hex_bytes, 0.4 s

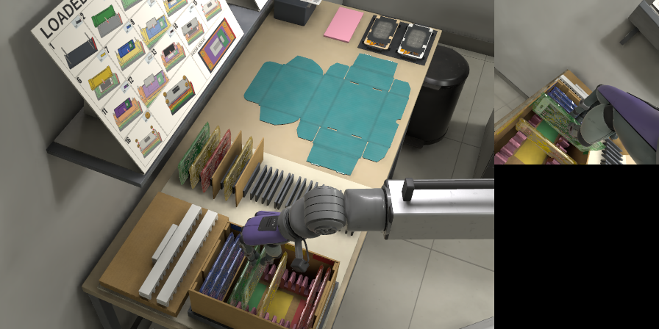R 20 1022 595, 1 100 0, -94 1 34, 4, tips 15 39 122, 24 58 122, 7 57 123, -8 28 64, -17 31 57. Base. Camera 1205, 0 77 63, 100 0 0

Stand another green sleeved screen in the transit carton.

80A804A0C800800800FFF800800800800800800800800800800800800800800800800800800
